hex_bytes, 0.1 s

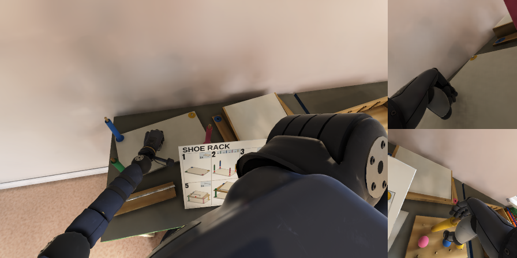R 478 612 313, 0 100 0, 18 0 98, 42, tips 15 18 125, 21 75 126, 4 75 125, -12 76 122, -27 77 109. L -153 722 418, 6 88 46, -12 47 -88, 0, tips 21 -43 80, 18 -44 123, 6 -43 74, -10 -40 66, -22 -38 60. Base. Head -40 56. Camera 766, 0 83 55, 100 0 0

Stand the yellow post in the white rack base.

800800800800800800AD27FF8768008017968018007977FF8007998008017A5800800800800800800800FFF800800800800800800800800800800800800800800800800800800800800
